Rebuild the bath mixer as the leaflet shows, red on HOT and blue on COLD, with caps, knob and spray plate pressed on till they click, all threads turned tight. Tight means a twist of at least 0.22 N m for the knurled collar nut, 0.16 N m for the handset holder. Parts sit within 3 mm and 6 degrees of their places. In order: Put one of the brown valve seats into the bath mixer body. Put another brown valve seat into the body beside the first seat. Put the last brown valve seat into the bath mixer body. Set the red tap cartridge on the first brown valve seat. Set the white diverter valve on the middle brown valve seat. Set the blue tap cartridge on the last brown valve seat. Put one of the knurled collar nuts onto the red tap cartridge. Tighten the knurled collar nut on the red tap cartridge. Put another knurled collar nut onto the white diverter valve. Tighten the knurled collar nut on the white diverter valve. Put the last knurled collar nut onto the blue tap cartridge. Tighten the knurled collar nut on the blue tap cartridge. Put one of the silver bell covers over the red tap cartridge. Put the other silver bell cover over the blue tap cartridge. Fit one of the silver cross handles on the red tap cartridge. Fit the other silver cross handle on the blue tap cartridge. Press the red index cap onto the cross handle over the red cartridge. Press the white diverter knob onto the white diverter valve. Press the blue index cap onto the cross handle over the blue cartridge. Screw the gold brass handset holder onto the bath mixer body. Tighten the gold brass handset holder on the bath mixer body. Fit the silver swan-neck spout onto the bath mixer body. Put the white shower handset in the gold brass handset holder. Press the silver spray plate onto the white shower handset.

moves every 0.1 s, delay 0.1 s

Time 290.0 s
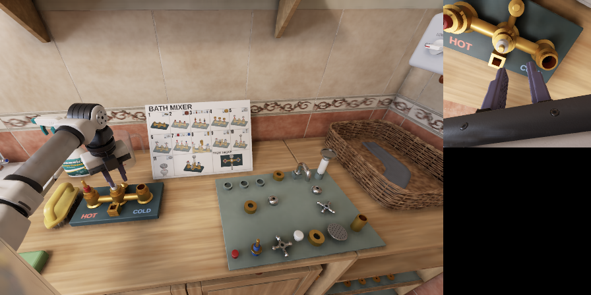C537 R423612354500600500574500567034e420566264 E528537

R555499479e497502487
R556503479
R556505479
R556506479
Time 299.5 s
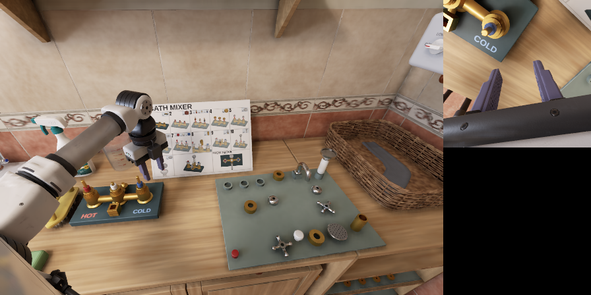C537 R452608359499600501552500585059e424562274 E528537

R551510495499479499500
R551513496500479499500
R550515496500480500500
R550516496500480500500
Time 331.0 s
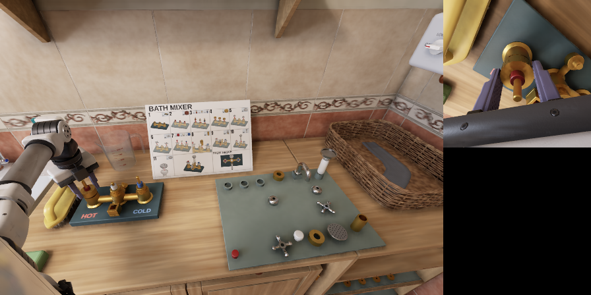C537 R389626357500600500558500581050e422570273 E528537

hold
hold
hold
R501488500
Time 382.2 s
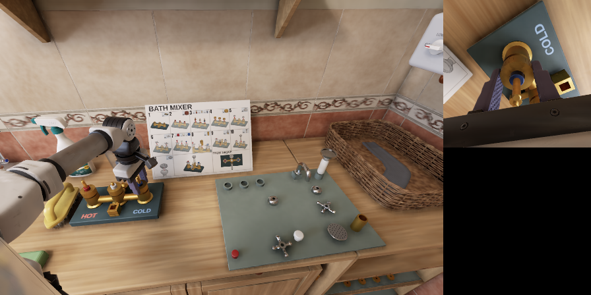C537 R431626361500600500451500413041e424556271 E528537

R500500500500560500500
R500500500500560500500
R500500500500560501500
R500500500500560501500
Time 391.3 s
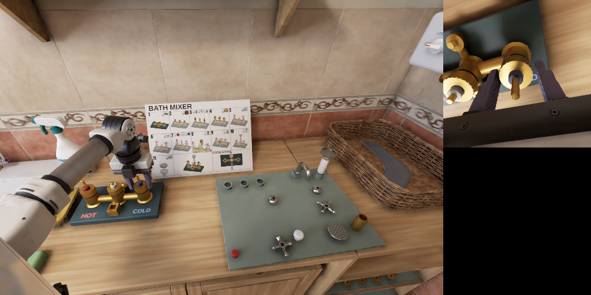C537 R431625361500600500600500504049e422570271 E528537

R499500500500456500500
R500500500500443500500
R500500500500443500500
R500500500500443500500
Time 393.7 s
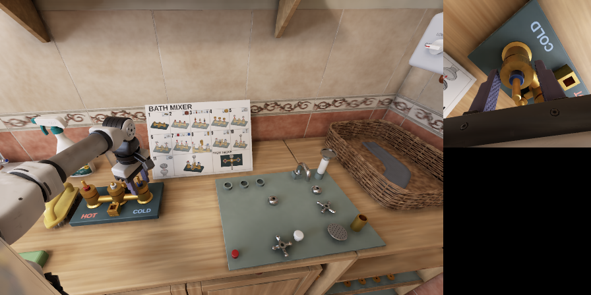C537 R431626361500600500497500400049e425555272 E528537

R500500499500442500500
R500499500500442500500
R500500500500446500460
R500500500500465500460
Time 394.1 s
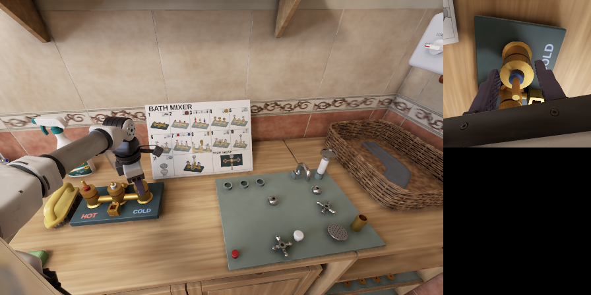C537 R431626361500600500562500421049e427550272 E528537

R500500500500489500460
R500500500500520500500
R500500500500542500460
R500500500500554500490e494515498
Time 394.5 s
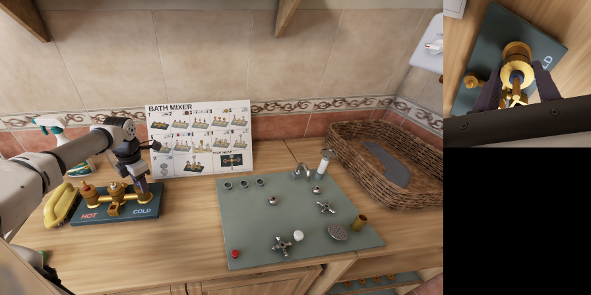C537 R431626361500600500564500423042e426551272 E528537

R500500500499557500490
R500500500499557500490
R500500500500557500500
R500500500500556500500
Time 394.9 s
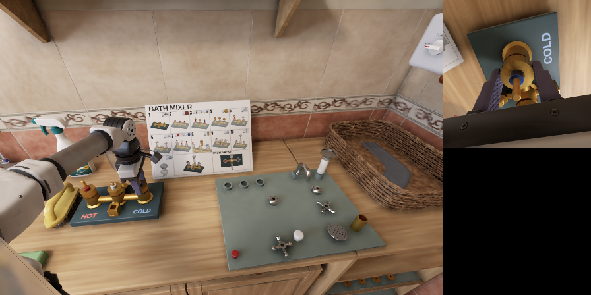C537 R431626361500600500482500402042e424556271 E528537

R500500500499556500500
R500500500499556500500
R500500500499557500500
R500500500500557500500
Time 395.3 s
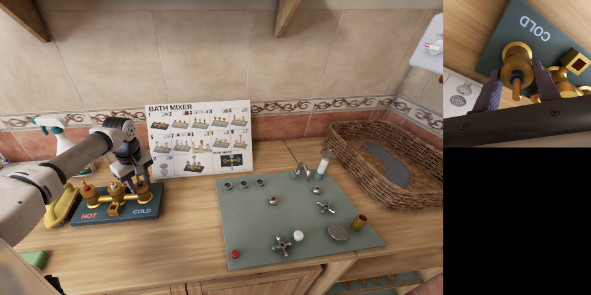C537 R431626361500600500418500443042e424560271 E528537

R500500500500557500500
R500500500500557500500
R500500500500556501500
R500500500500556501500
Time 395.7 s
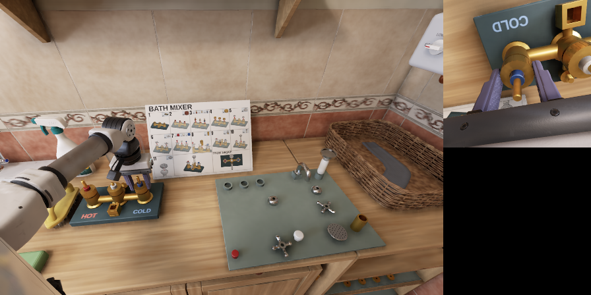C537 R431626361500600500400500508042e423563271 E528537

R500500500500557501500
R500500500500557501500
R500500500500557501500
R500500500500556500500
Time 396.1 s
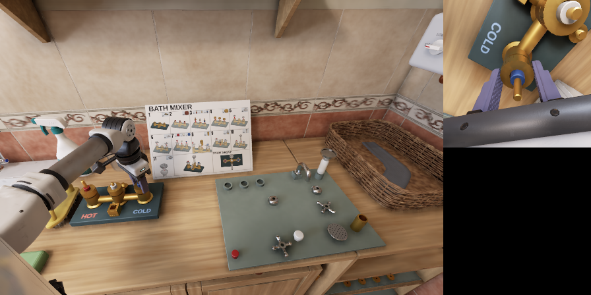C537 R431626361500600500434500575042e422565271 E528537

R501499500500556500500
R501499500500557500500
R501499500500555500500
R500499500500547500500
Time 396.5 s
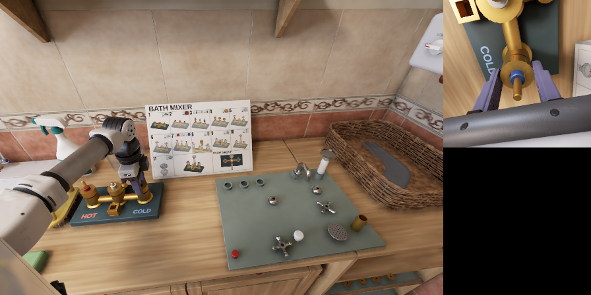C537 R431626361500600500506500600042e422567271 E528537

R500499500500537500500
R500499500500532500500
R501499500500531500500
R501499500500531500500
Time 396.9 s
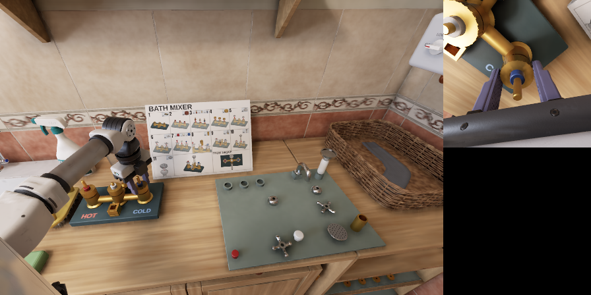C537 R431626361500600500559500581042e422568271 E528537

R500499500500531500500
R500500500500531500500
R500500500500529500500
R500500500500520500500
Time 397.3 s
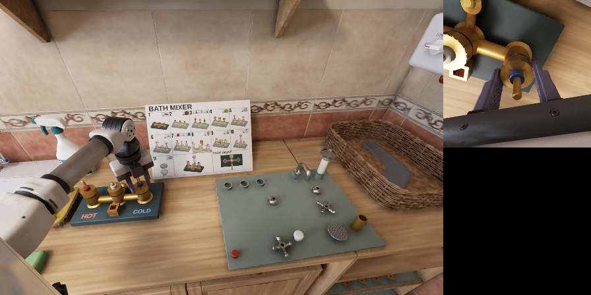C537 R431626361500600500583500555041e422569271 E528537

R500500500500510500500
hold
hold
R500500500500502500510
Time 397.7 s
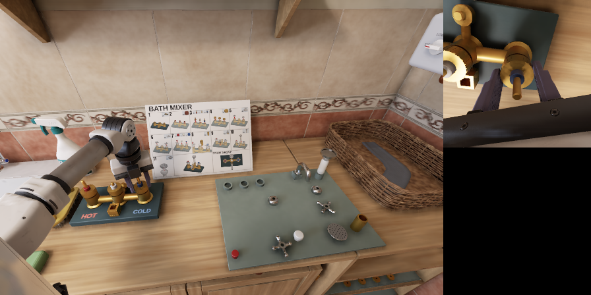C537 R431626361500600500589500545042e422569271 E528537

R500500500500502500509
hold
hold
hold
hold
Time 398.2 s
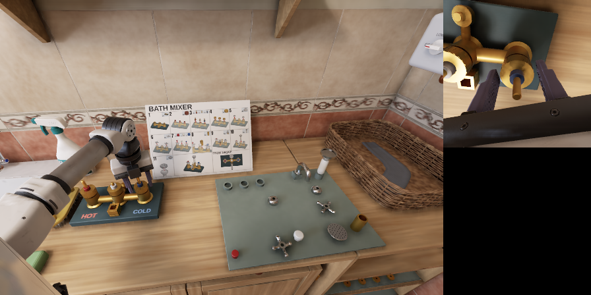C537 R431626361500600500590500544051e422569271 E528537

hold
hold
R500487500
R501473500
R506458500500499500500
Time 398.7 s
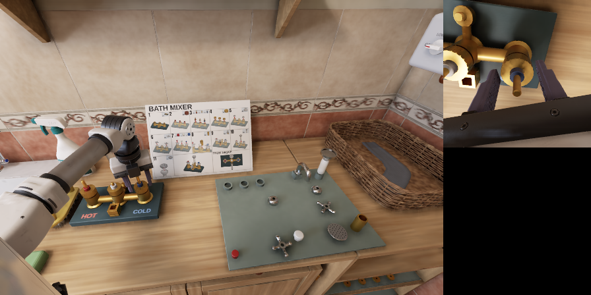C537 R431619361500600500590500544051e422567271 E528537

R515454500500499500503
R533464501500499500500
R550481500500499500500
R559498500499498500500
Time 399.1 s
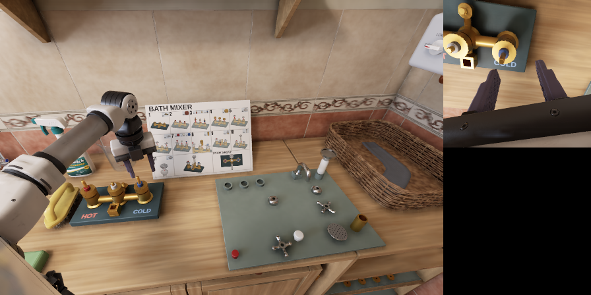C537 R446607361500600500589500545054e424559273 E528537

R560506500
R560512500500498500500
R560515500500498499500
R560516500500498499500
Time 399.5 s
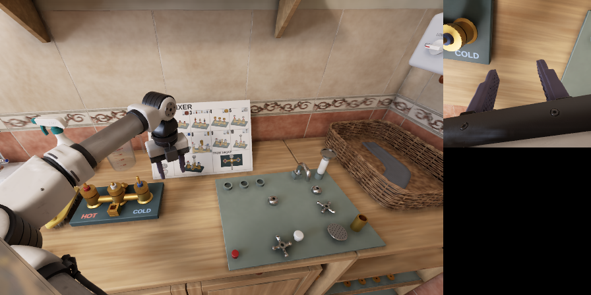C537 R467611361499600500588500548054e427559280 E528537

R560515500500498499500
R560515500500498500500
R560515500500498500500
R560515500500498499500
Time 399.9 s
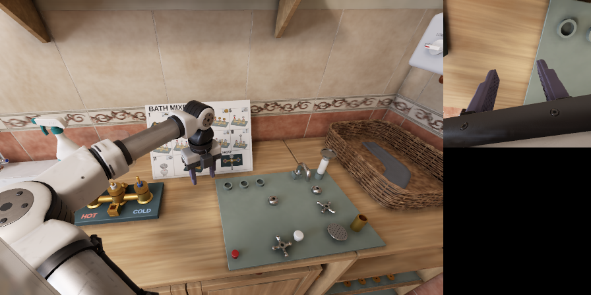C537 R494618361499600500586501551054e433560291 E528537

R559515500500498499500
R559515500500498499500
R560515500500498500500
R560515500500498500500
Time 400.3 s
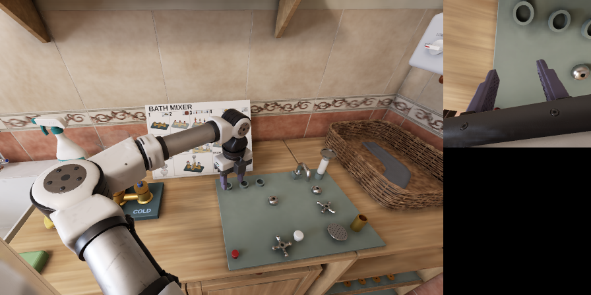C537 R514623361500600500585500553054e443561305 E528537

R560515500500498500500
R559515501501498499500
R556516500501498499500
R544516500
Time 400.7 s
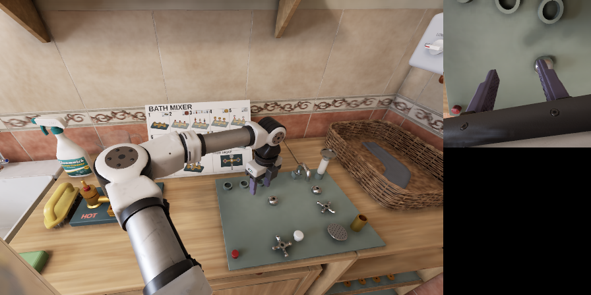C537 R538629361500600500583500555054e458564318 E528537

R529514500500499500500
R514508500
R505503500
hold
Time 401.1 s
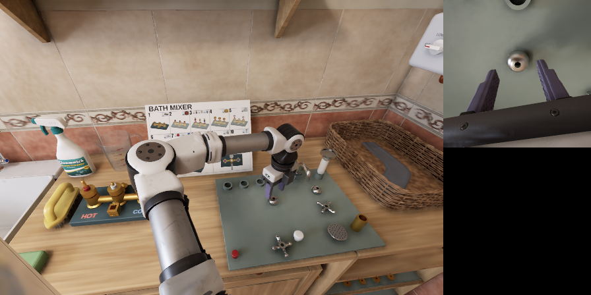C537 R546633361500600500583500556054e464566322 E528537

hold
R501507499
R502514498
R502521497
R501522498
